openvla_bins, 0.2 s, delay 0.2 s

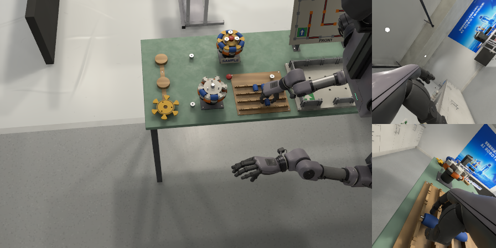R 425 -119 2087, -1 52 86, -100 -8 3, 19, tips 15 23 124, 23 70 125, 5 43 74, -11 40 66, -27 38 59. L 230 199 1585, -70 59 39, 69 43 58, 96, tips 15 12 123, 26 -105 124, 5 -106 125, -16 -106 122, -40 -102 103. Base. Camera 2556, 1 -51 -86

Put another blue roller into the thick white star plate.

128 128 128 128 128 128 25 128 129 128 129 126 128 128 128 128 128 128 128 128 128 128 128 128 128 128 128 128 255 128 128 128 128 128 128 128 128 128 128 128 128 128 128 128 128 128 128
